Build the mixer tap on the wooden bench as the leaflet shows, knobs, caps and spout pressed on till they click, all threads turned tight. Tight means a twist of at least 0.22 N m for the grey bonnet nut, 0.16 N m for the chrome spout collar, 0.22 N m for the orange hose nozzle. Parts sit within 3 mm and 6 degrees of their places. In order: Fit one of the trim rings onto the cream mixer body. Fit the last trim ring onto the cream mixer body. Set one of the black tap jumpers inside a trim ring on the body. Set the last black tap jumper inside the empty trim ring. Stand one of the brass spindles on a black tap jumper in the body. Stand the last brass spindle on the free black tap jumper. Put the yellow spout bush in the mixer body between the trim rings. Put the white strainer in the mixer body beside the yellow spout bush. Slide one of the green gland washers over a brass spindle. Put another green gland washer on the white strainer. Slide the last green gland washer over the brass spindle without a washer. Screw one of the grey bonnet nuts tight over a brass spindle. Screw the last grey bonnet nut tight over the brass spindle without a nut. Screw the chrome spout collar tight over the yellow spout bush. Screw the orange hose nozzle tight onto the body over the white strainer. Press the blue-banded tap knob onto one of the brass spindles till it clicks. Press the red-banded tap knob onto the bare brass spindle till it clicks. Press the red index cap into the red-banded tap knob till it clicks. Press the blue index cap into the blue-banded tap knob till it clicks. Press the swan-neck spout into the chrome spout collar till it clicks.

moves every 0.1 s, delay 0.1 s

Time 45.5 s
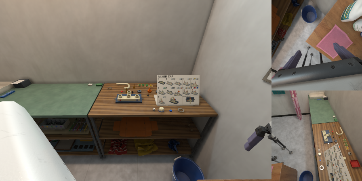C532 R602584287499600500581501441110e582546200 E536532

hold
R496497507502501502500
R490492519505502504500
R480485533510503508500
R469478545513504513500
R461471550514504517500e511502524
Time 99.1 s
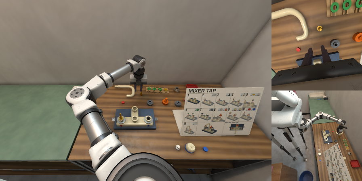C545 R504633389501600500600499501028e449578318 E511545

R515517530
R507517515
R500511505
hold
R499501500
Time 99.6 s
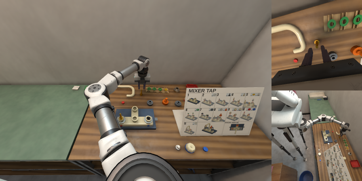C545 R508639397500600500600500502028e457580324 E511545

R500501500
hold
hold
R500508499
R500517499
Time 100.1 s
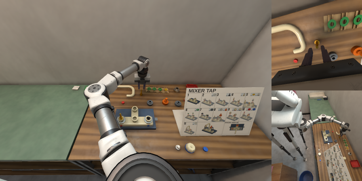C545 R508640397500600501600500502028e457581324 E511545

R500526499
R500530500
R500526500
R500517500
R500508500
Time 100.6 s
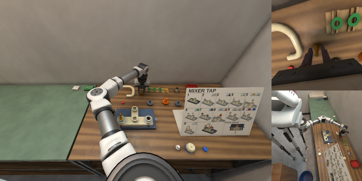C545 R508653397500600500600500502028e457587323 E511545

R500503500
R500500500
R500500500500501500472
hold
hold
hold
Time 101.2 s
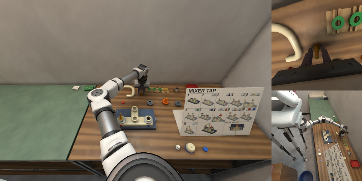C545 R508654397500600500600500501024e458587323 E511545

hold
hold
hold
hold
R500492500
R500483497
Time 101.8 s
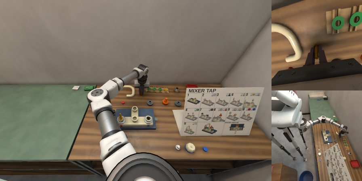C545 R508653397500600500600500501013e457587323 E511545

R502476483
R504475467
R505475456
R506477451
R507479450
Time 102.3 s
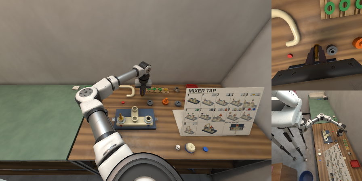C545 R511640380500600501600500501013e447580317 E511545

R506480449
R506480448
R506481448
R507483447
R507485447e486496486
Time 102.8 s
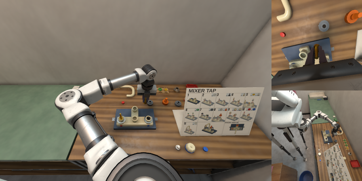C545 R514630353500600501600500501013e437575308 E511545

R507488448
R506492452
R504500464
R503505478
R502506490
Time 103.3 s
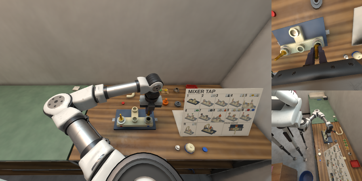C545 R517629332500600501600500501013e432576303 E511545

hold
hold
hold
R500504500
R501509500
R501512501
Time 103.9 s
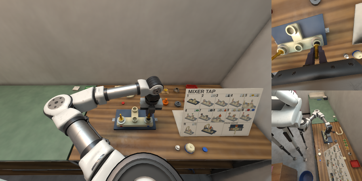C545 R517631331500600501600500501013e432577303 E511545

R500512501
R500512500
R500513500
R500512500
R500510500
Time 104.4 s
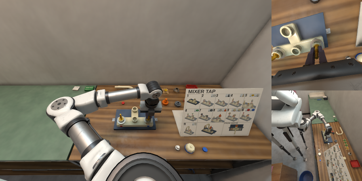C545 R517638332500600501600500501013e432580303 E511545

hold
R500502500
R500501500
hold
R500501500500500500510
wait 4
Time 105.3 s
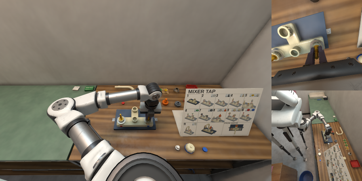C545 R517639332500600501600500501023e432581303 E511545

hold
R500500500
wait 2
R500492500
R500482501500500500515
R502469504e503488504
R506462510
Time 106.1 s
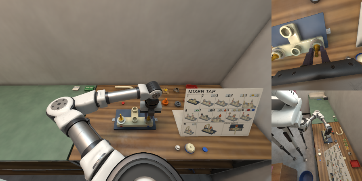C545 R518634332500600501600500501023e433578303 E511545

R515471525
R523487539
R527501545
R527507546
R527511546
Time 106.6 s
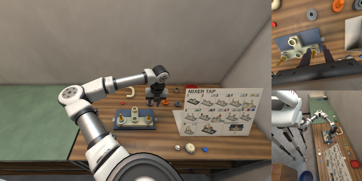C545 R526625346500600500600500501038e443573314 E511545

R527514546
R527516546
R526516546
R526517546
R526518546
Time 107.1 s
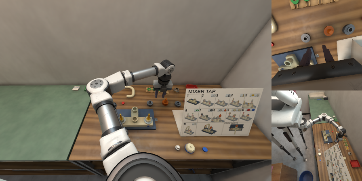C545 R541632373500600499600500501038e467576328 E511545

R526519545
R526519545502499500500
R526519545
R526518545
R525518543
